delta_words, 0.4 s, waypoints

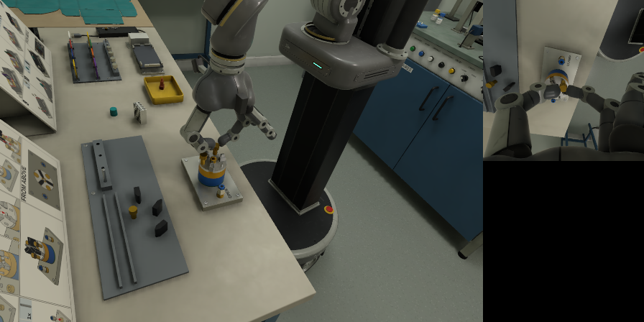R 13 419 507, 0 100 0, 83 0 56, 9, tips 0 -17 158, 30 122 160, 0 15 160, -30 124 157. Base. Camera 1357, 11 66 74, 99 -16 0

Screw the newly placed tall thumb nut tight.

R near 2 cw 46 close 9t500503499i500500499m500495498r500495504 B500500500
